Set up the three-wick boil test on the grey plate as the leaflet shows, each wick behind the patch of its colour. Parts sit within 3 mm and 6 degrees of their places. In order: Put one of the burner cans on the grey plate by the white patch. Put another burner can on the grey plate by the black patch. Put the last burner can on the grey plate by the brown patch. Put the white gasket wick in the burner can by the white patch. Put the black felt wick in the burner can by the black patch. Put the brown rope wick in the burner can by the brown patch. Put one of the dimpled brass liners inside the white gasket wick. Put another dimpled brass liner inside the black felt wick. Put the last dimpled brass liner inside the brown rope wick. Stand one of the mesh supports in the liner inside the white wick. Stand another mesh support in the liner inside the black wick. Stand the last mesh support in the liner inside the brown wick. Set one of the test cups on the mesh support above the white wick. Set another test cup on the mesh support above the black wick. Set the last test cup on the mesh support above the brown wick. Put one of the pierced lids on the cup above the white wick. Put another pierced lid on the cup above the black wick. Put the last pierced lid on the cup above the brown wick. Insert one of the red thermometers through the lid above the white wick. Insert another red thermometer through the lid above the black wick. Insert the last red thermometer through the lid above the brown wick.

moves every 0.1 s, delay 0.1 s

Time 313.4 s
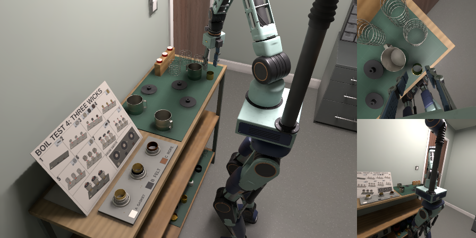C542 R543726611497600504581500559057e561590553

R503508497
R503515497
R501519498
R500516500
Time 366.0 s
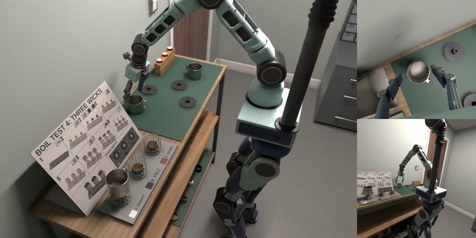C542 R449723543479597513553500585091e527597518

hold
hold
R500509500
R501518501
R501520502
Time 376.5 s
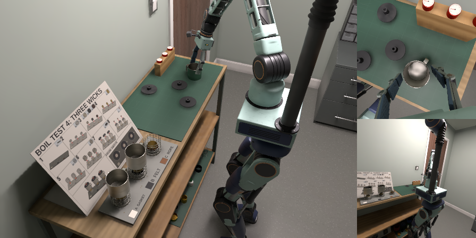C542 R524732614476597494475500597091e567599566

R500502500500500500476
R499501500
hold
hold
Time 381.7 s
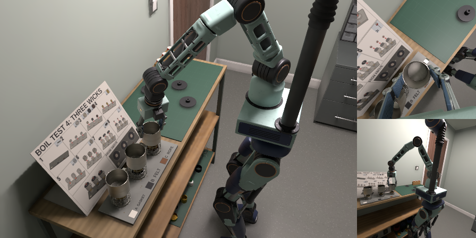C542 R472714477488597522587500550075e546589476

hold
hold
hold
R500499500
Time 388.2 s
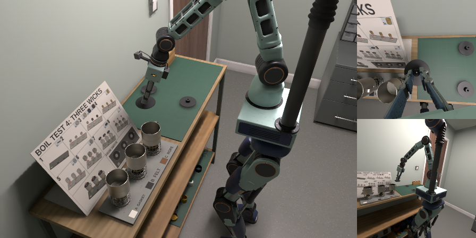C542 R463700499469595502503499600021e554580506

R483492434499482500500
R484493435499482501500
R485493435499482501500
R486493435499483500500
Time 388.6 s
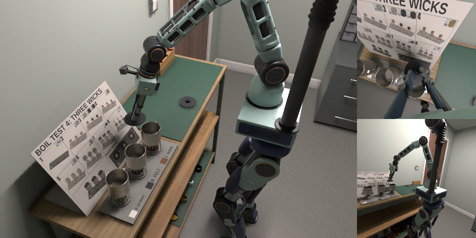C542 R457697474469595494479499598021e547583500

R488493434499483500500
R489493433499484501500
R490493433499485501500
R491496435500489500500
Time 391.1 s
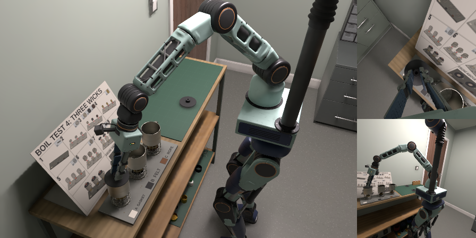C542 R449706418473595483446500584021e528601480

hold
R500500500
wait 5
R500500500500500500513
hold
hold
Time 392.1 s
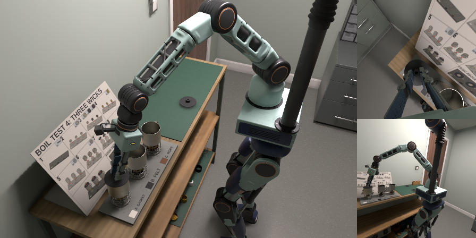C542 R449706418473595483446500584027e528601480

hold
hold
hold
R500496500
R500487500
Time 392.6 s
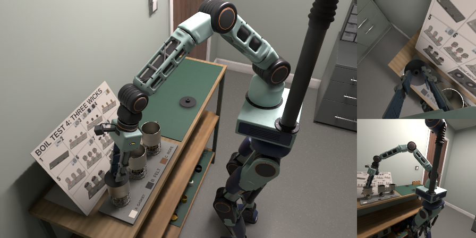C542 R449705418473595483446500584034e528601480

R501479507
R502476518500501500500
R503481534500503500503
R505491552500505499500
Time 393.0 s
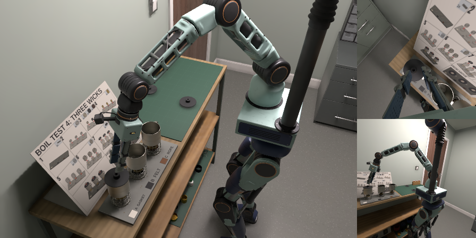C542 R449696426473595483447500585034e533595485

R505500563500508499506
R505505567500512500500
R506507568501514500500
R507508569501515499500
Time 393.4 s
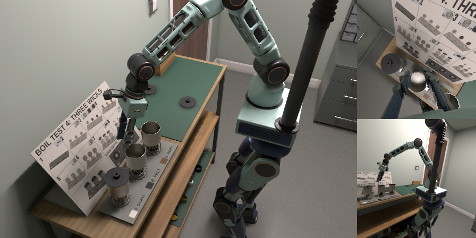C542 R452698454470595487462500592040e540587497

R506508569501516499500
R506508567501516500500
R506508568501517500500
R506507569500517499500
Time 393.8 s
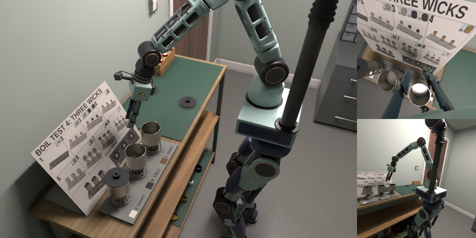C542 R455701484468595495485500599040e546583504

R506508568500516499500
R506508568501516500500
R507508567501516500500
R506507568501516500500
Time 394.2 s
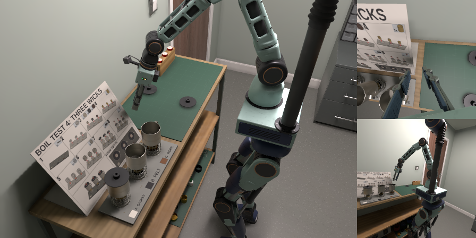C542 R457704514468595503510501600040e547583511

R506508569501516500500
R506508569500516500500
R506507567500516500500
R507507568501516500500
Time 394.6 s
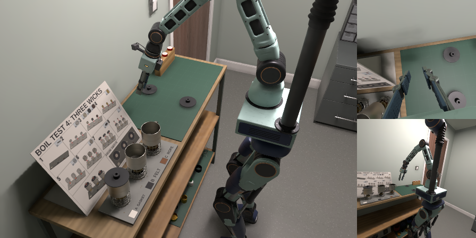C542 R461708548470595511536501593040e545584519

R506508567501514500500
R506510567501512500500
R506514563500509500500
R505520551500505500500
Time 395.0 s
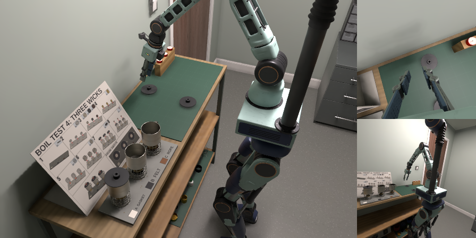C542 R463712573473595515550501587040e541589530

R503528534501503500500
R501535516
R500534504
R500525500
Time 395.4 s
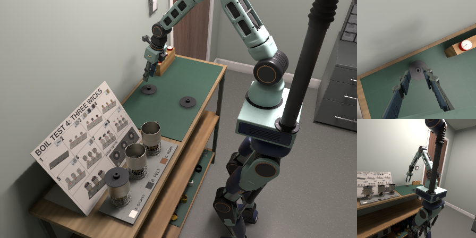C542 R464726582474595516552500585040e535597538

R500514499
R500505499
hold
hold
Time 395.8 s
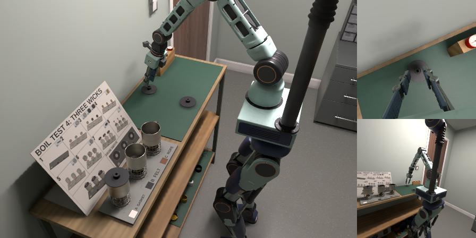C542 R464730582473595516552500585040e533599539

hold
R500509501
R499518502
R499521502
R500516501
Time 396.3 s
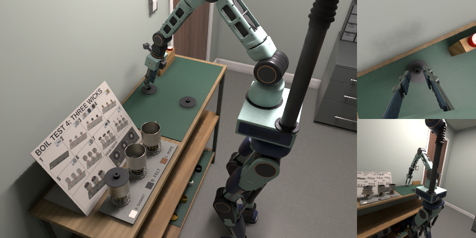C542 R464735582473595516552500586040e530602541

R500509500
R500504500500500500475
R500501500
hold
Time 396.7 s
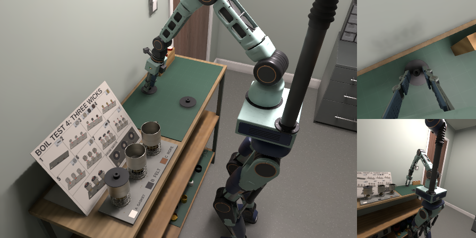C542 R464738582473595516552500586039e529604542

hold
hold
hold
R500498500
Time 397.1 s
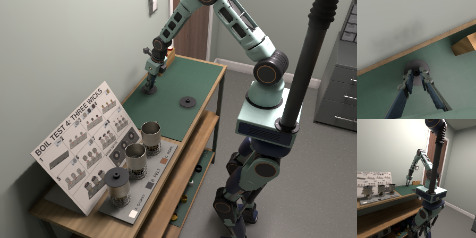C542 R464738582473595516552500586021e529604542

R500492500500500500493
R500482500500500500504
R500467500
R500456499
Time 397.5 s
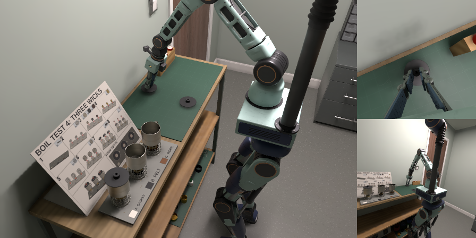C542 R464730583473595517552500586021e533599540

R502456493
R503461484500499500500
R507469466500496500500
R511476450500493500500
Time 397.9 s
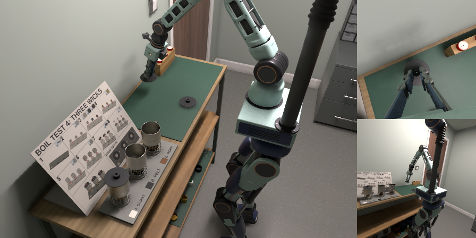C542 R465715578472595516551500586021e542589531

R513483441500490500500
R512487437499487499500
R510490436499485499500
R508490435499483499500
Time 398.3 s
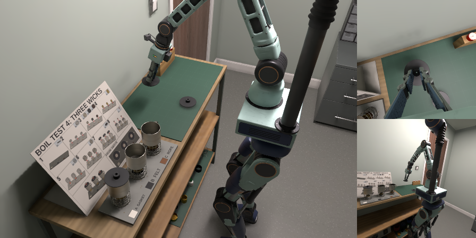C542 R471707548470595511533500594021e553581520

R506490433500483499500
R504490433500483499500
R501490434499483500500
R499490436499484500500
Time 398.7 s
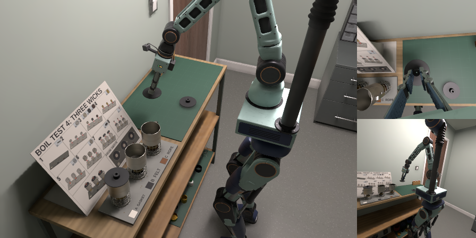C542 R472703523469595505512499599021e560578512

R498490434499484500500
R496490434499483500500
R493489435499483500500
R491489434499483499500
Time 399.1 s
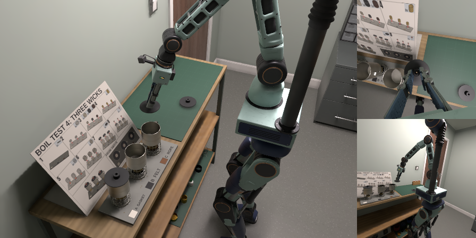C542 R471698495468595497487499599021e561577507

R489490434499484499500
R487491435499485500500
R486494438499488501500
R486498442499490501500
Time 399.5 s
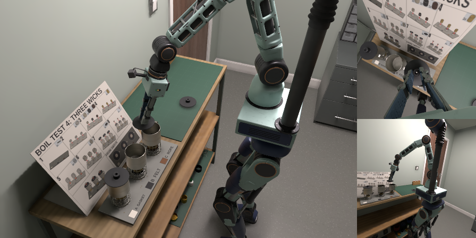C542 R465694463471595489463500593021e553580502

R488506453500494500500
R491514466499497500500
R495517483499499501500
R498514496
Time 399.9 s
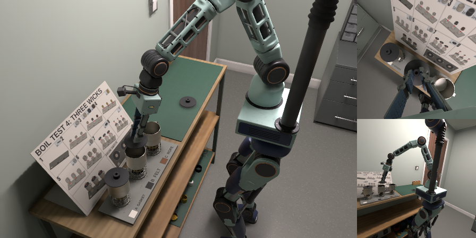C542 R462698448472595487457500590021e544585496

R500508501
hold
R500500500
hold
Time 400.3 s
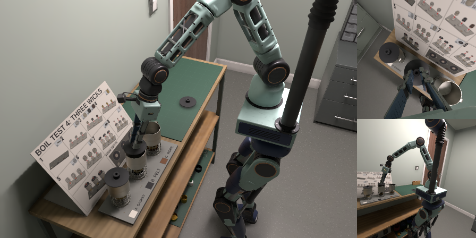C542 R461701448471595487457500591021e543585496

hold
R500502500
R500504500
R500505500
R500505500
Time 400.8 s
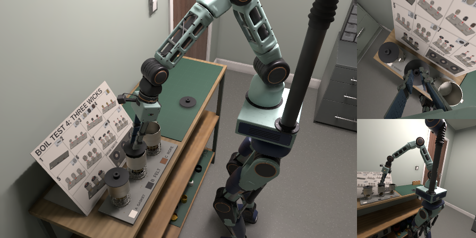C542 R461702448471595487457500591021e543586495

R501505500
R501505500
R500505500
R499505500
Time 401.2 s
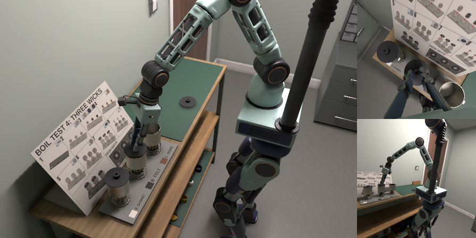C542 R462704448471595487457500590021e542586495

R500505501
R500505501
hold
R500501500
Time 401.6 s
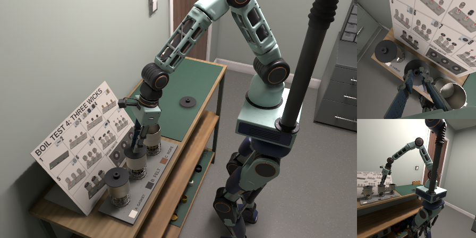C542 R461706448471595487457500590021e541587495

R500500500
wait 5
R500500500500500500513
hold
hold
hold
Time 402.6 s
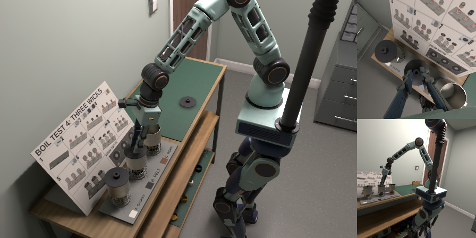C542 R462706448471595487457500590034e541587495

R500495500
R500486500
R502480507
R504478519
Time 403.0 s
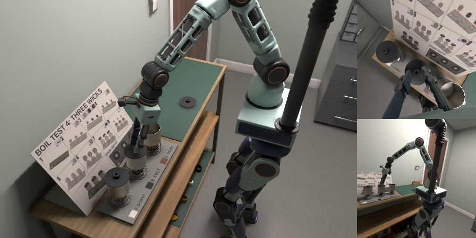C542 R462701449471595487457500590034e544585496

R506483535500499500503
R508493553
R512503564500498499505
R515508567500497499500
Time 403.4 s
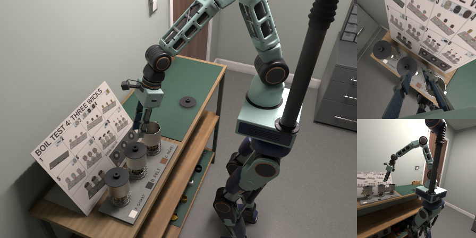C542 R465697466471595486456500590039e552580506

R518510566500497500500
R521511564500497500500
R524511565500497500500
R526511564500496500500
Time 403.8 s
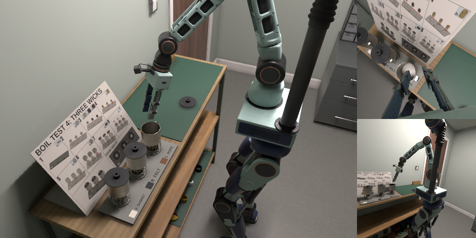C542 R473701495472595485452500588040e560578515

R529511564501496500500
R531511562501497500500
R533511559501497499500
R536511559501496499500
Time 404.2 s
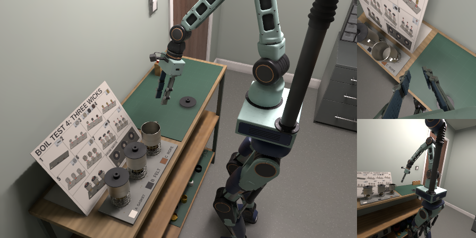C542 R486706522472595483448500586040e566577523

R538512558
R541513555500497500500
R540516551501497500500
R537521545
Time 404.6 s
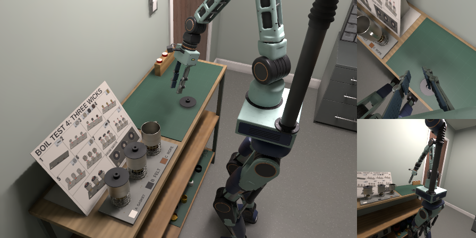C542 R503711547473595482444500583040e571578532

R527527531501499499500
R514534517
R505534507
R501526502
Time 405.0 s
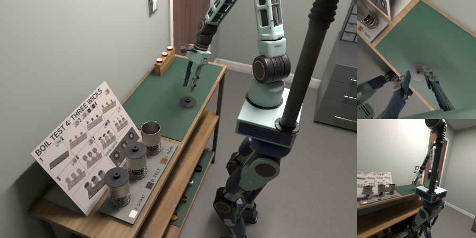C542 R513724558474595481443500582040e569584547

R501514500
R500506499
hold
hold
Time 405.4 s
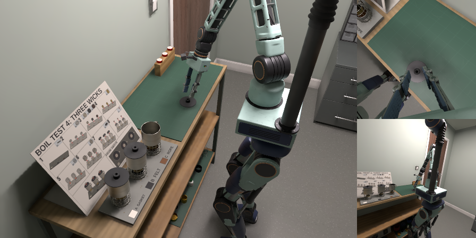C542 R513730559474595482443500582040e568586550

hold
R501504499
R501510499
R501516499
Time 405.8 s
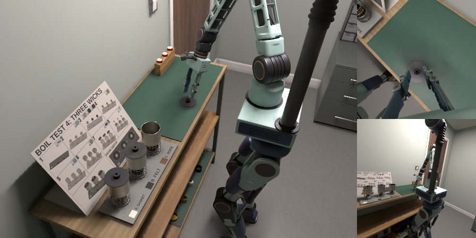C542 R513731558474595482443500582040e567588551

R500519500
R500516500
R500510501
R500505500
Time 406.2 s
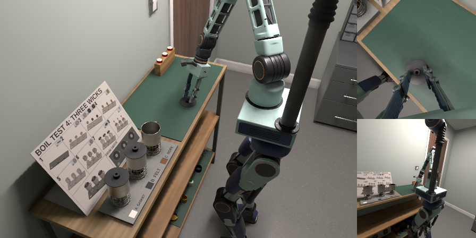C542 R513738558474595482443500582040e565592558

R500502500500500500475
hold
hold
hold
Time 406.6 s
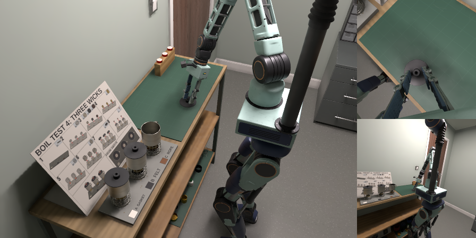C542 R513739558474595482443500582026e565592558

hold
hold
R500498500500500500493
R500491500500500500504
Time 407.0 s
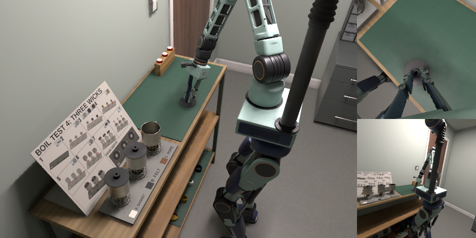C542 R513739558474595482443500582021e565592558

R500481499
R498469497
R493460493500501500500
R480459480500502500500
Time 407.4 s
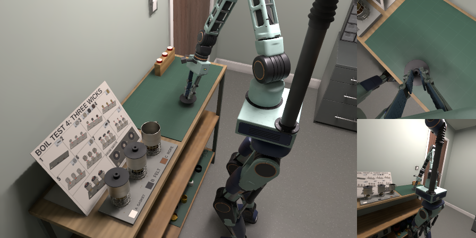C542 R513729558474595483443500582021e569584546

R467465467499503500500
R459471457499506500500
R456475452499508500500
R460477448500508500500
